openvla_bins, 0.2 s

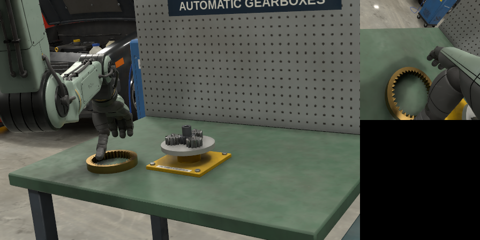R -182 77 1401, 7 97 24, 11 -25 96, 115, tips 20 -43 126, 27 154 127, 5 149 130, -16 150 126. Base. Camera 456, -8 -96 -25

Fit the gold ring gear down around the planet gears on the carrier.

128 129 128 128 128 128 255 128 129 129 128 126 130 128 128 129 128 127 130 128 128 128
